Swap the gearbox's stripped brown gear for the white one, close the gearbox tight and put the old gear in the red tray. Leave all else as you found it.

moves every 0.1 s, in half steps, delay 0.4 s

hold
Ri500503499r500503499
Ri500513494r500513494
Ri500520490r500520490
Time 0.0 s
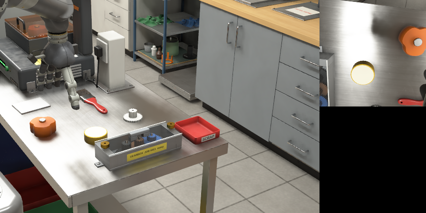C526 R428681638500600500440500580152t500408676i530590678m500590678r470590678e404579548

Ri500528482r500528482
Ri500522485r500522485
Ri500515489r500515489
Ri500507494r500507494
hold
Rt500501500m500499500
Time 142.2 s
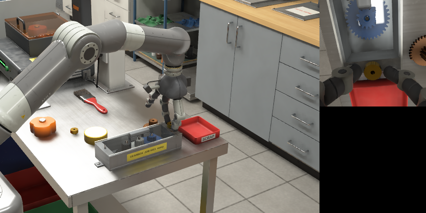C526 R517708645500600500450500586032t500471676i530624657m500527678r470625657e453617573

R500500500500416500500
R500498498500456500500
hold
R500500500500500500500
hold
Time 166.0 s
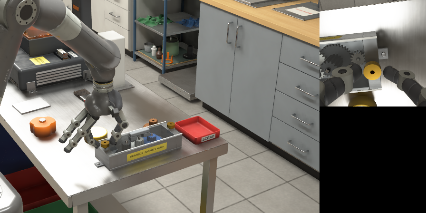C526 R465708611500600500409500459031t500471676i530625657m500526678r470624657e422583542

R500500500500502500500t500501500m500499500
R500500500500506500500t500504499i500497502m500494498r500498502
R500500500500516500500t500507497i500494505m500489496r500494505
R500500500500550500500t500509497i500493506m500486495r500493506
R500500500500584500500i500492506m500487495r500492506
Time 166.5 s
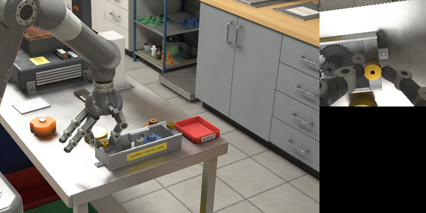C526 R465708611500600500409500460023t500476676i530625657m500522678r470624657e423583542

R500500500500600500500t500509497i500492506m500486495r500492506
R500500500500602500500i500492506r500492506
R500498498500602500500i500492505m500487496r500492505
R500498498500604500500i500492505r500492505
R500500500500604500500i500492505r500492505
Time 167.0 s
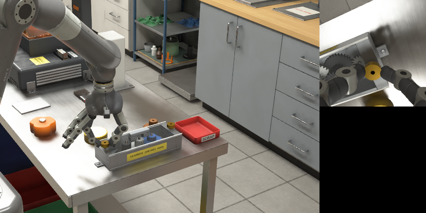C526 R465708611500600500401500486021t500477676i530619662m500521678r470619661e421583543

R500500500500602500500i500492505r500492505
R500498500500600500500i500492505r500492505
R498500500500598500500i500494503r500492504
R498500500500598500500
R500498500500594500500
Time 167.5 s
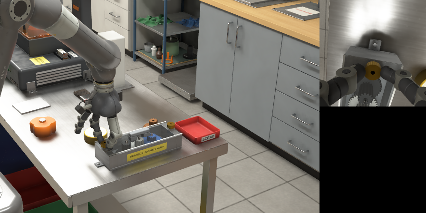C526 R465708611500600500442500581021t500477676i530606671m500521678r470606670e419582545

R500500500500562500500i500498501r500498501
R498500500500524500500
hold
hold
Rt500508497i500499500m500489496
